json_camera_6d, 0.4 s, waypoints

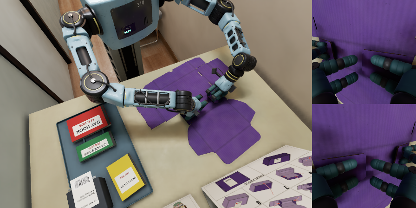R 192 25 767, 44 16 88, 70 -68 -23, 20, tips 19 -18 109, 19 18 109, -19 18 109, -19 -18 109. L 276 -26 790, -39 66 64, 74 -20 65, 20, tips 19 18 109, 19 -18 109, -19 -18 109, -19 19 110. Base. Camera 706, -3 -47 -88
{"right": {"position": [0.192, 0.025, 0.767], "rotation": [-0.561, -0.720, 0.408, 0.702, -0.675, -0.225], "gripper": 0.020, "thumb": [0.019, -0.018, 0.109], "index": [0.019, 0.018, 0.109], "middle": [-0.019, 0.018, 0.109], "ring": [-0.019, -0.018, 0.109]}, "left": {"position": [0.276, -0.026, 0.790], "rotation": [-0.554, -0.726, 0.407, 0.736, -0.199, 0.647], "gripper": 0.020, "thumb": [0.019, 0.018, 0.109], "index": [0.019, -0.018, 0.109], "middle": [-0.019, -0.018, 0.109], "ring": [-0.019, 0.019, 0.110]}, "base": [0.000, 0.000, 0.000]}

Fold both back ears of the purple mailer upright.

{"right": {"position": [0.166, 0.011, 0.710], "rotation": [-0.560, -0.719, 0.411, 0.742, -0.656, -0.137], "gripper": 0.021, "thumb": [0.019, -0.018, 0.108], "index": [0.019, 0.018, 0.109], "middle": [-0.019, 0.018, 0.109], "ring": [-0.019, -0.018, 0.109]}, "left": {"position": [0.296, -0.069, 0.747], "rotation": [-0.556, -0.727, 0.404, 0.767, -0.261, 0.586], "gripper": 0.019, "thumb": [0.019, 0.018, 0.108], "index": [0.019, -0.017, 0.109], "middle": [-0.019, -0.018, 0.110], "ring": [-0.019, 0.018, 0.110]}, "base": [0.000, 0.000, 0.000]}
